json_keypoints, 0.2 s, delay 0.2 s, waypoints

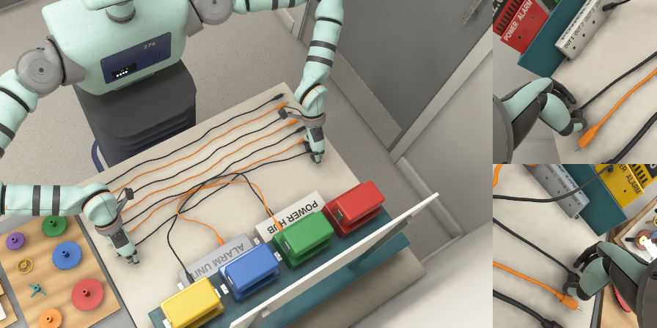R 482 -230 0, -4 0 -100, 100 2 -4, 7, tips 15 25 90, 15 53 91, 5 37 62. L 475 342 2, -4 0 -100, -100 9 4, 7, tips 15 -25 91, 15 -53 91, 5 -36 62. Base. Camera 865 -222 1290, -32 27 -91, 51 86 8
{"right": {"points": [487.0, -230.2, 120.1, 468.7, -230.2, 0.8, 496.0, -229.8, -0.3], "thumb": [14.6, 25.3, 90.1], "index": [15.0, 53.5, 91.3], "middle": [5.1, 37.1, 62.0]}, "left": {"points": [479.2, 341.9, 122.1, 461.6, 343.5, 2.6, 488.2, 341.2, 1.7], "thumb": [15.0, -25.4, 91.0], "index": [14.7, -53.2, 91.4], "middle": [5.3, -36.2, 62.1]}, "base": [0.0, 0.0, 0.000]}

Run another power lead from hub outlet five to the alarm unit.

{"right": {"points": [486.4, -231.0, 120.7, 468.2, -231.3, 1.2, 495.9, -230.5, 0.2], "thumb": [14.7, 25.4, 90.2], "index": [15.0, 53.2, 91.3], "middle": [5.1, 37.1, 62.2]}, "left": {"points": [481.7, 340.0, 120.2, 464.4, 341.6, 0.8, 490.5, 339.3, -0.1], "thumb": [15.1, -25.2, 91.1], "index": [14.3, -53.5, 91.3], "middle": [5.4, -36.6, 62.0]}, "base": [0.1, -0.2, 0.000]}
